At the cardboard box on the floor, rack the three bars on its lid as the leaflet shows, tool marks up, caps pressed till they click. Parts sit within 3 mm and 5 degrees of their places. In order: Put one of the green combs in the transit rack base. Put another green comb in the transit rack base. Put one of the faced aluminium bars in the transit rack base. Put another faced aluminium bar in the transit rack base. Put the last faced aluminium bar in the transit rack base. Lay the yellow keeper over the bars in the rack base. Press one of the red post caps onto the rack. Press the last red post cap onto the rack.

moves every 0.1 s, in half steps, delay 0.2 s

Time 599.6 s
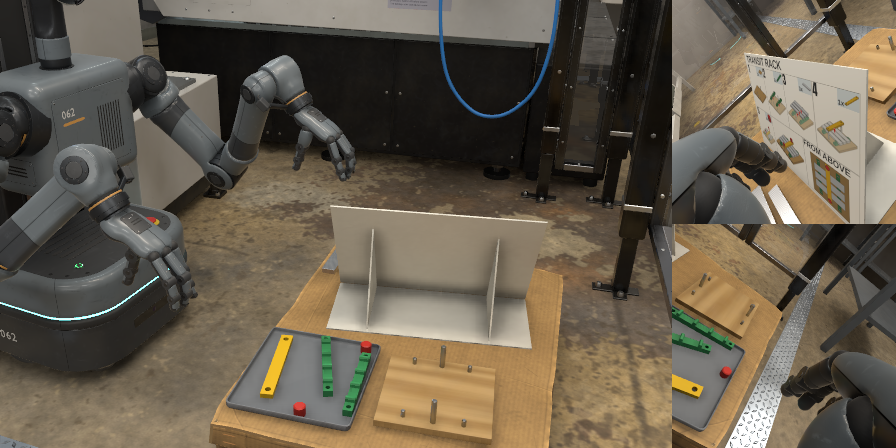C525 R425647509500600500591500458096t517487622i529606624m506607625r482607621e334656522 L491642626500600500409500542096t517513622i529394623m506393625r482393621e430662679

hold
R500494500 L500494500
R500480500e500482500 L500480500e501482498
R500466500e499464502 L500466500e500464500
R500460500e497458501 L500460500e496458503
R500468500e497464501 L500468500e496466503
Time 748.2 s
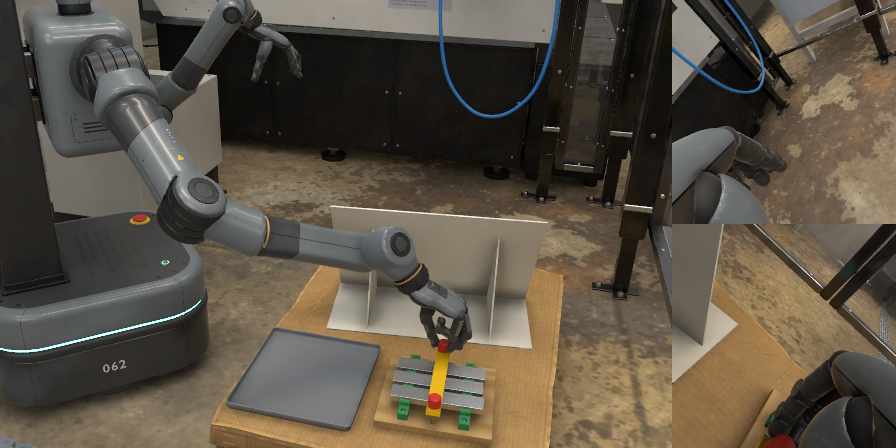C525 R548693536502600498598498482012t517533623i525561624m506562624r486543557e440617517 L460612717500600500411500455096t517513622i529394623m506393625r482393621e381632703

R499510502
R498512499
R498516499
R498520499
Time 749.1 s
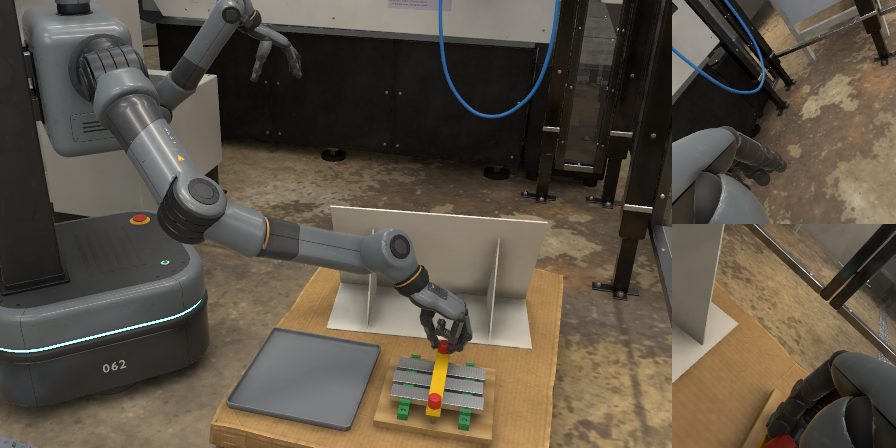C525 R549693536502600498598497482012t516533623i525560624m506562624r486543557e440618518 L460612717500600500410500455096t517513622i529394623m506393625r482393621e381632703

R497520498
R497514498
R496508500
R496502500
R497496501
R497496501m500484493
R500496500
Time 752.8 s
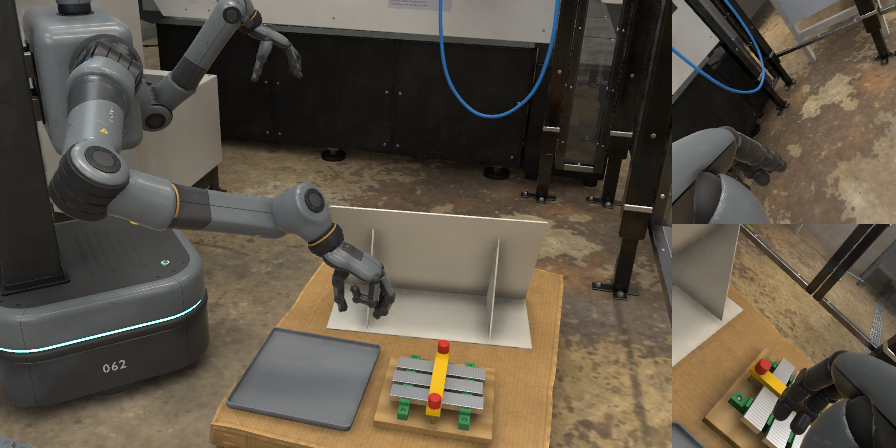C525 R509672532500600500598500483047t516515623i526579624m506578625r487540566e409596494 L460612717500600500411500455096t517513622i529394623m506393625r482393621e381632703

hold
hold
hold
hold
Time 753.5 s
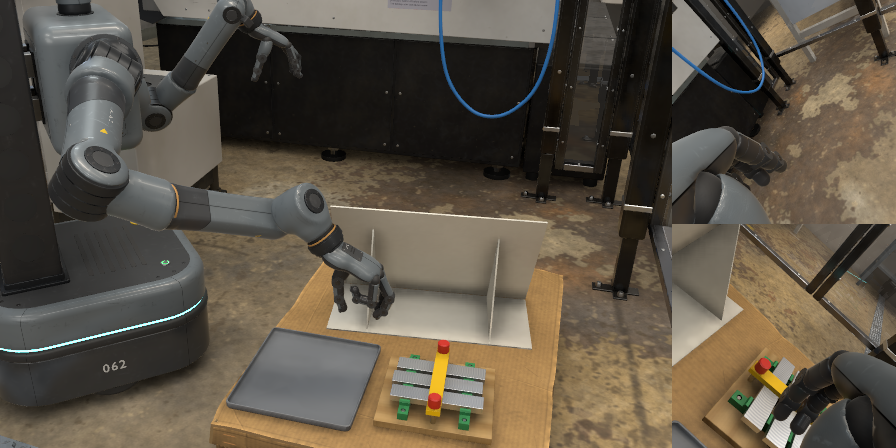C525 R509672532500600500598500483047t516515623i526579624m506578625r487540566e409596494 L460612717500600500411500455096t517513622i529394623m506393625r482393621e381632703

done
